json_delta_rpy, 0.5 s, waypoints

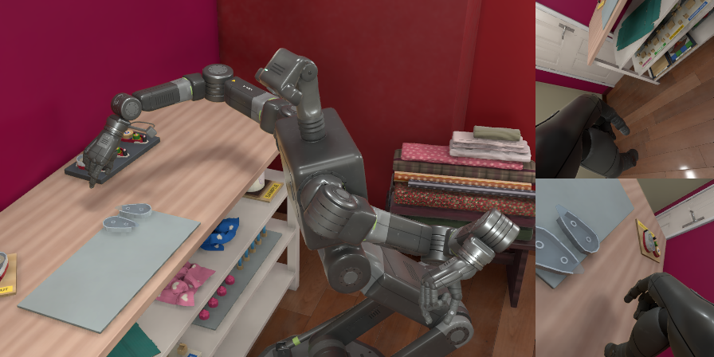R 610 -306 899, 28 -17 -95, 52 86 0, 43, tips 15 7 124, 15 86 126, 7 43 74, -10 40 66, -21 39 60. L -121 463 922, 10 40 -91, -97 26 0, 12, tips 15 -27 124, 16 -65 126, 7 -44 74, -10 -40 66, -21 -39 59. Base. Camera 401 1533 1941, -13 -85 -51, -99 16 -1

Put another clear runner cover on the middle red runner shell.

{"right": {"position": {"x": -38.9, "y": 156.9, "z": -25.0}, "rotation": {"roll": -2.4, "pitch": -4.0, "yaw": 6.2}, "grip": 0.44, "thumb": {"thumb_x": 0.0, "thumb_y": 0.1, "thumb_z": 0.0}, "index": {"index_x": 0.0, "index_y": 0.2, "index_z": 0.0}, "middle": {"middle_x": 0.0, "middle_y": 0.0, "middle_z": 0.1}, "ring": {"ring_x": -0.1, "ring_y": 0.1, "ring_z": -0.3}, "little": {"little_x": 0.6, "little_y": 0.1, "little_z": -0.6}}, "left": {"position": {"x": -0.1, "y": 0.8, "z": -1.0}, "rotation": {"roll": -0.1, "pitch": 0.0, "yaw": 0.0}, "thumb": {"thumb_x": 0.1, "thumb_y": 0.0, "thumb_z": 0.0}, "index": {"index_x": -0.1, "index_y": 0.0, "index_z": 0.0}, "middle": {"middle_x": 0.0, "middle_y": 0.1, "middle_z": -0.6}, "ring": {"ring_x": 0.0, "ring_y": 0.0, "ring_z": 0.1}, "little": {"little_x": 0.6, "little_y": -0.1, "little_z": -0.6}}}
